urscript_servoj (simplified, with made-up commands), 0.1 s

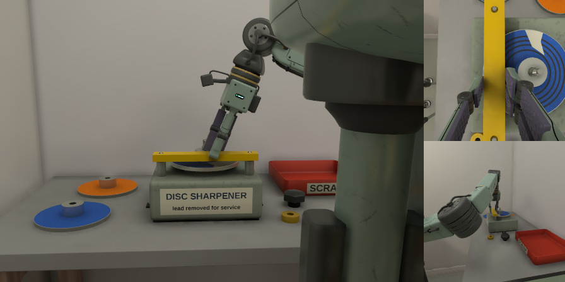R joints 34 106 -63 98 -61 93 -19, 653 226 149, -1 38 -93, 100 4 0, 31. Torso joints 605. Camera -129 240 304, 98 -1 -18, -1 -100 0
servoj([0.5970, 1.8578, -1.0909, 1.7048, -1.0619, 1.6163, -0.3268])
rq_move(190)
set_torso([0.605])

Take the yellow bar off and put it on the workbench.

servoj([0.5844, 1.8838, -1.0723, 1.6674, -1.0426, 1.6401, -0.3302])
rq_move(211)
